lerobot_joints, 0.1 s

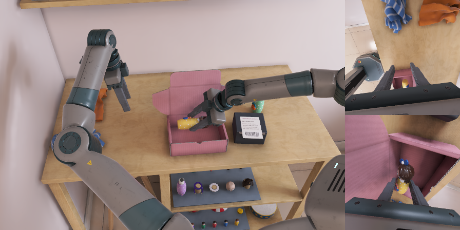R joints 107 7 -110 88 -88 40 169, 680 176 892, 31 49 -81, -93 0 -36, 48. L joints 101 47 -76 64 97 -110 -69, 691 421 1016, 0 -17 -99, 100 -1 0, 55. Torso joints 562. Base. Camera -142 328 1768, 70 -6 -71, -10 -99 -1
{"right_j1.pos": 106.9, "right_j2.pos": 6.9, "right_j3.pos": -110.0, "right_j4.pos": 88.1, "right_j5.pos": -88.3, "right_j6.pos": 40.1, "right_j7.pos": 169.3, "right_grip.pos": 38, "left_j1.pos": 100.8, "left_j2.pos": 46.6, "left_j3.pos": -75.7, "left_j4.pos": 64.5, "left_j5.pos": 96.9, "left_j6.pos": -109.6, "left_j7.pos": -69.1, "left_grip.pos": 43, "t1.pos": 562.0, "forward.pos": 0.0, "left.pos": 0.0, "turn_left.pos": 0.0}

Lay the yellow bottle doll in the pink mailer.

{"right_j1.pos": 103.8, "right_j2.pos": 6.2, "right_j3.pos": -111.6, "right_j4.pos": 86.5, "right_j5.pos": -91.1, "right_j6.pos": 38.0, "right_j7.pos": 169.5, "right_grip.pos": 30, "left_j1.pos": 100.8, "left_j2.pos": 46.6, "left_j3.pos": -75.7, "left_j4.pos": 64.3, "left_j5.pos": 97.0, "left_j6.pos": -109.7, "left_j7.pos": -69.2, "left_grip.pos": 43, "t1.pos": 562.0, "forward.pos": 0.1, "left.pos": -0.1, "turn_left.pos": 0.0}
